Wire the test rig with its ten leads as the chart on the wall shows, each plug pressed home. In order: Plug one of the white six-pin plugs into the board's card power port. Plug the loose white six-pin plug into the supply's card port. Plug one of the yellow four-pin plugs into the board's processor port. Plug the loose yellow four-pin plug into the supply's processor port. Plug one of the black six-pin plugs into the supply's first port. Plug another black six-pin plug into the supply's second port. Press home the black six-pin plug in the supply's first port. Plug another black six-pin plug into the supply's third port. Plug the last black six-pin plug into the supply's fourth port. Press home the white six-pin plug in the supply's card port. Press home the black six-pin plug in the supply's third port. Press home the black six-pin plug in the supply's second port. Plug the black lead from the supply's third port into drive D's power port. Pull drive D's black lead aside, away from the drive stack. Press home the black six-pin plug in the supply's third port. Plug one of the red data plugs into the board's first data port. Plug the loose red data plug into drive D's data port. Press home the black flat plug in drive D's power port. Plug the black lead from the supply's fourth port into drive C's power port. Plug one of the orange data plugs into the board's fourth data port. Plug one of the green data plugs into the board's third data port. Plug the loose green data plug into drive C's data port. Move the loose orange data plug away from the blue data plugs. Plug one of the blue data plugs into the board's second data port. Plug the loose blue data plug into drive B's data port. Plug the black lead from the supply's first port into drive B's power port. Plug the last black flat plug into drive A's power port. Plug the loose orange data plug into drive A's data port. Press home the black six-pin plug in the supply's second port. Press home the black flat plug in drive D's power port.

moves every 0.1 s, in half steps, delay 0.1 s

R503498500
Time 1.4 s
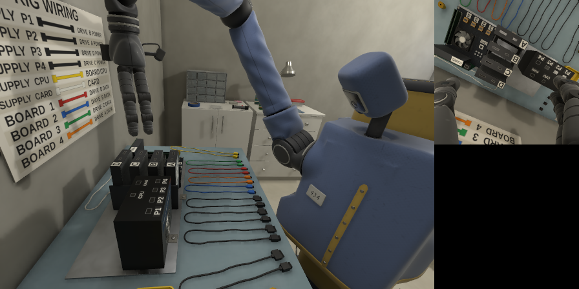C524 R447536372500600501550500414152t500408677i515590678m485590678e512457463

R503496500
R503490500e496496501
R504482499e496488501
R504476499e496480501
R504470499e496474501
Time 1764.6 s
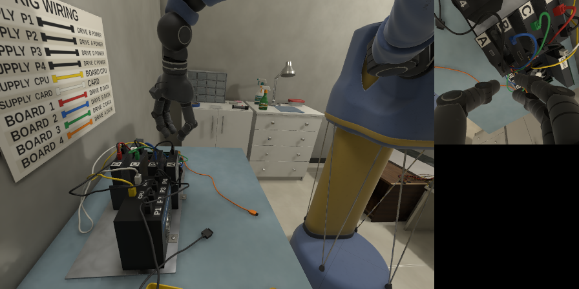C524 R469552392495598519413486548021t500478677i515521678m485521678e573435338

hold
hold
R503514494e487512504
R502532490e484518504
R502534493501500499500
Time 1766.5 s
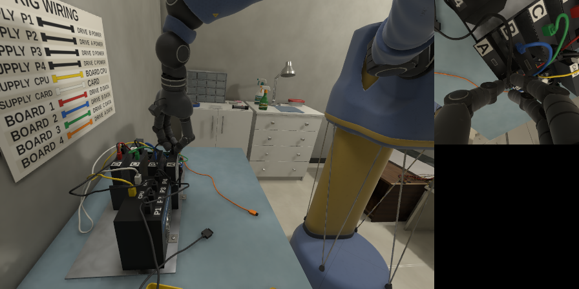C524 R469562390496598519413487548003t500487677i515514678m485512679e572440337

Rt500503499i500498499m500498499
Rt500507496i500494497m500495497
Rt500512493i500490495m500493495
Rm500493496
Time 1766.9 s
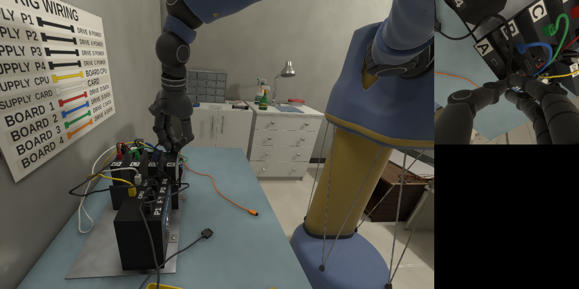C524 R469562390496598519413487548000t500490677i515513678m485507677e572440337

Rt500512495i500489496m500494498
Rt500511495
hold
Ri500488495m500495498
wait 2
R503494503
hold
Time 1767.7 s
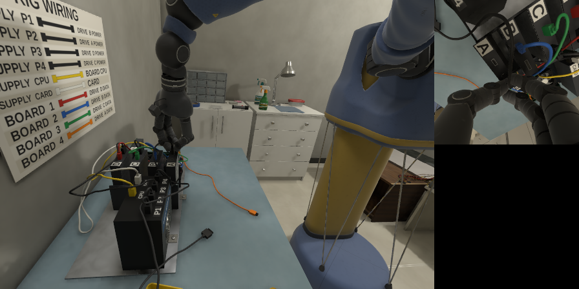C524 R469562390496598519413487548000t500492676i515512678m485503676e572440337

hold
R501494501499498501500t500514494i500486494m500493497
R503492503t500518491i500483492m500490495
R503492503500502500500i500482492m500490495
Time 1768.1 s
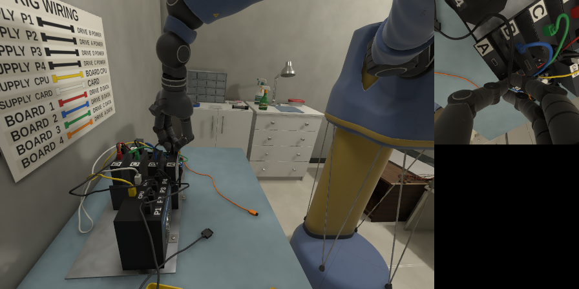C524 R469562390496598519413487548000t500492676i515512678m485503676e572440337

R503492503500506500500m500490495
R503490503500500500500t500518491
R503488503500494500500i500482492
R504488501500498500500m500490495
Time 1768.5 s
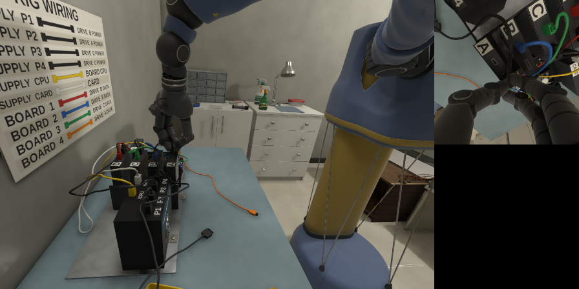C524 R469562390496598519413487548000t500492676i515512678m485502675e572440337

R504488501500504500500
hold
R500494503500500500500
R500492503
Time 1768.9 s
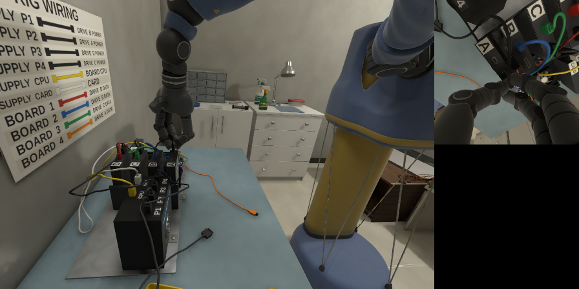C524 R469560390496598519414487549000t500493676i515512678m485502676e572439337

R501488501
hold
hold
Ri500481491
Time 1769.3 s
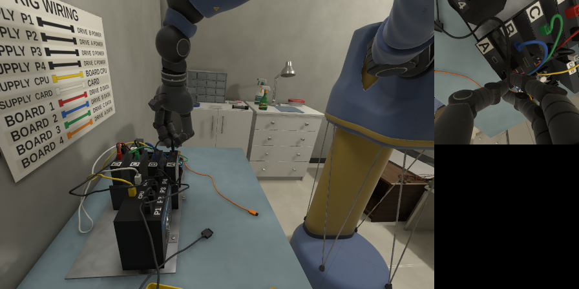C524 R469559390496598519414487549000t500493676i515512678m485502676e572438338

hold
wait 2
R493488501499500501500t500516492i500482492m500491496
R483484500500500503500t500515493m500492496
R475488500500502506500
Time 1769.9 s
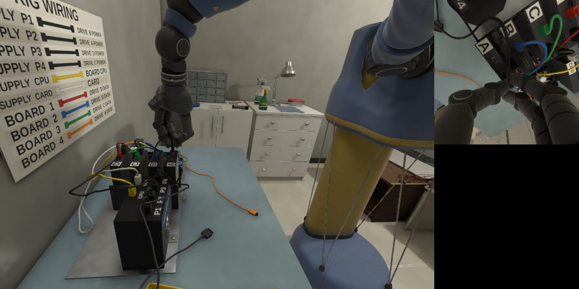C524 R468558390496598519414487549000t500493676i515512678m485503676e572438338

R469496497500504508500t500513494i500484493m500493497
R469500497500504511500
R472500497500502511500
R479502498
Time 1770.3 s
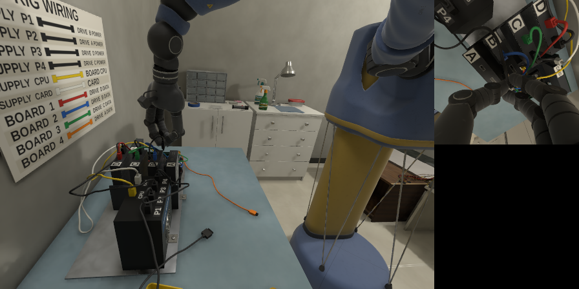C524 R462558389491598520416482551000t500492676i515512678m485503676e571439338

R487506501500500503500
R496506504
R500500503
Rt500514493i500487495m500493497
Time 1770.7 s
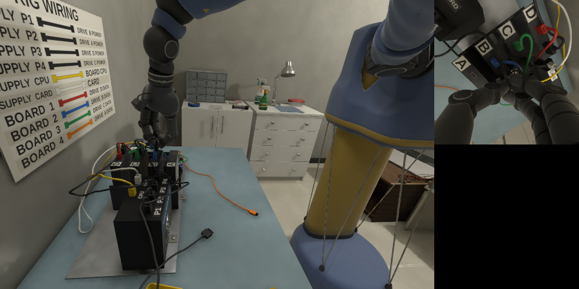C524 R458559388488597520416480551000t500492676i515512678m485503676e569441339

hold
hold
R503500503501502501500e494504503
R504504501503502503500
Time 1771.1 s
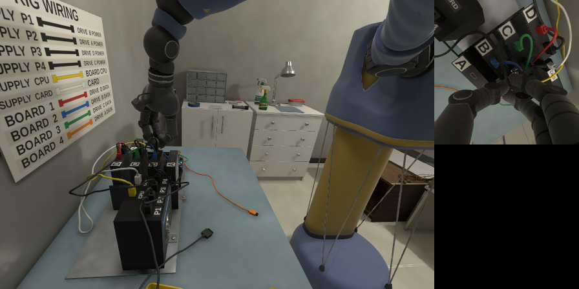C524 R458559388488597520416479551000t500493676i515512678m485503676e569441338

R504502501501502504500
hold
hold
hold
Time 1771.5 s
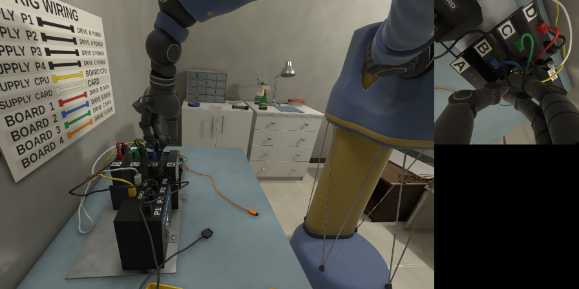C524 R458560388486597521418477552000t500493676i515512678m485503676e571442337

R501498504501498501500
R503498503501496504500
hold
hold
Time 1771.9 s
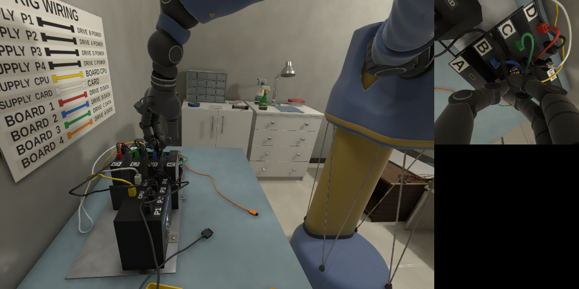C524 R458560388485596521417476550000t500493676i515512678m485503676e572443336

hold
hold
hold
R501498501
R501500501
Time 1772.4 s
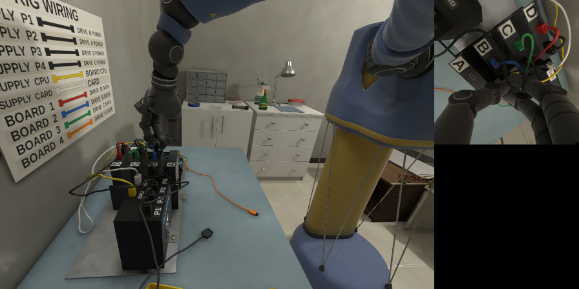C524 R458560388484596521417475550000t500493676i515512678m485503676e572443336

hold
hold
hold
R501498501t500516492i500484494m500491496
Rt500517491i500484493
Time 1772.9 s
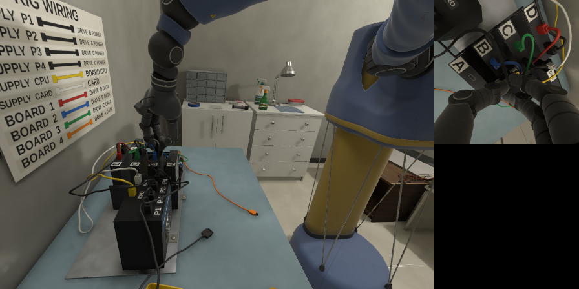C524 R458561388484596521417475550000t500493676i515512678m485503676e572443336

R501498501500504500500i500483493
R503500500500506500500t500517491m500490495
R503500503500498500500
R503500506500490500500
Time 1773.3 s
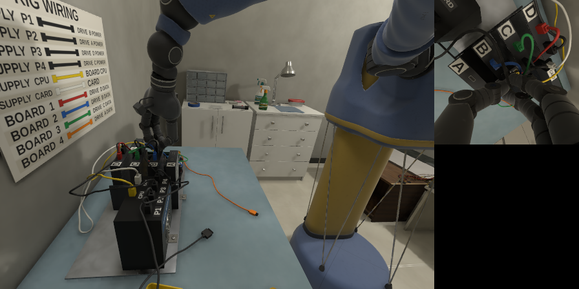C524 R458561388485596522418475552000t500493676i515512679m485503676e572443336

R503500503500498500500
R501500501500508500500
R501500501500502500500
R503500503500492500500
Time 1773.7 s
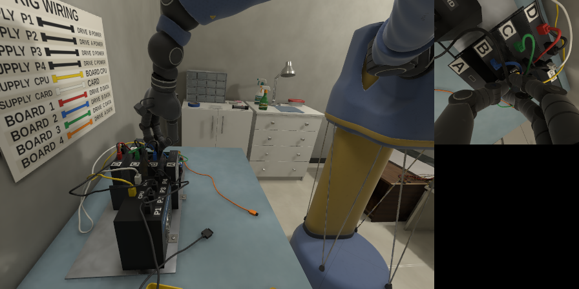C524 R458561388485596522418475551000t500493676i515512679m485503676e572443336

R503502503500498500500
R503502503500508500500
R503502503500504500500
R503504503500498500500
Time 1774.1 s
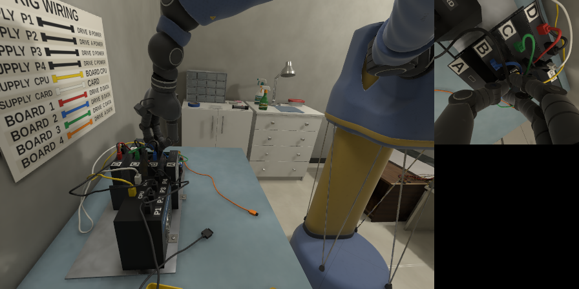C524 R458561388484596522418475551000t500493675i515512679m485503676e572444336

hold
hold
R501504504499498499500
Rt500518490i500482492m500489495
